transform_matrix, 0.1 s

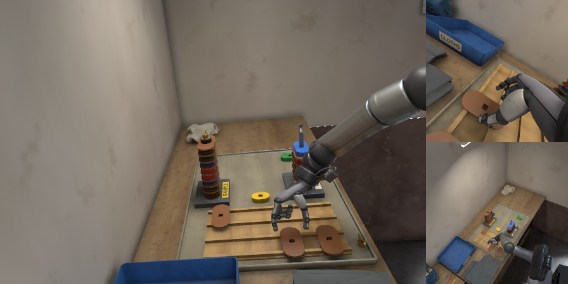R 557 -273 68, 11 39 -92, 97 -26 0, 41, tips 13 2 104, 13 76 105, 5 36 62, -8 34 55. Base. Camera 838 439 622, -15 -91 -38, -97 20 -11
matrix: 0.234 0.966 0.106 0.557 0.885 -0.257 0.388 -0.273 0.402 0.003 -0.916 0.068; gripper: 0.041; thumb: 0.013 0.002 0.104; index: 0.013 0.076 0.105; middle: 0.005 0.036 0.062; ring: -0.008 0.034 0.055
base: 0.000 0.000 0.000

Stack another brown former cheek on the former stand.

matrix: 0.234 0.966 0.107 0.557 0.883 -0.257 0.392 -0.273 0.406 0.003 -0.914 0.043; gripper: 0.032; thumb: 0.013 0.008 0.104; index: 0.013 0.070 0.105
